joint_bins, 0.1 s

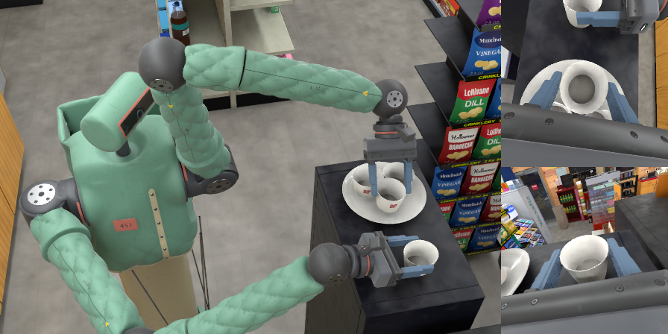R joints 88 -15 -57 75 -103 41 0, 681 564 45, 8 98 -17, 100 -8 0, 66. L joints 166 -15 112 115 59 75 -97, 515 577 74, 59 -14 -79, -24 -97 -1, 66. Torso joints 832. Camera 1289 32 1101, -67 18 -72, 30 95 -3

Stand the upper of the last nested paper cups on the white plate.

128 128 128 128 128 128 128 149 128 128 129 129 128 126 126 149 128
